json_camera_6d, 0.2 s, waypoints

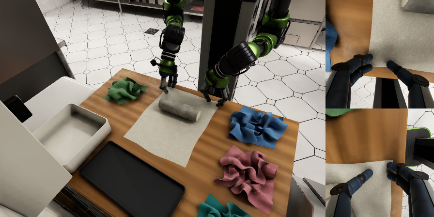R 28 -96 896, 9 68 73, 50 -66 55, 28, tips 0 -23 145, 12 22 147, -12 22 147. L 216 -34 816, 10 70 71, -86 -29 41, 27, tips 0 22 145, 12 -22 147, -12 -22 146. Base. Camera 600, -7 -69 -72
{"right": {"position": [0.028, -0.096, 0.896], "rotation": [-0.861, -0.320, 0.396, 0.502, -0.664, 0.555], "gripper": 0.028, "thumb": [0.000, -0.023, 0.145], "index": [0.012, 0.022, 0.147], "middle": [-0.012, 0.022, 0.147]}, "left": {"position": [0.216, -0.034, 0.816], "rotation": [-0.496, 0.650, -0.575, -0.863, -0.295, 0.411], "gripper": 0.027, "thumb": [0.000, 0.022, 0.145], "index": [0.012, -0.022, 0.147], "middle": [-0.012, -0.022, 0.146]}, "base": [0.000, 0.000, 0.000]}

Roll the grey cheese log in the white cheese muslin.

{"right": {"position": [0.027, -0.092, 0.896], "rotation": [-0.861, -0.323, 0.393, 0.500, -0.673, 0.544], "gripper": 0.000, "thumb": [0.000, 0.001, 0.135], "index": [0.012, 0.002, 0.139], "middle": [-0.012, 0.002, 0.140]}, "left": {"position": [0.214, -0.032, 0.819], "rotation": [-0.495, 0.650, -0.576, -0.863, -0.291, 0.414], "gripper": 0.000, "thumb": [0.000, 0.003, 0.138], "index": [0.012, -0.006, 0.142], "middle": [-0.012, -0.006, 0.142]}, "base": [0.000, 0.000, 0.000]}
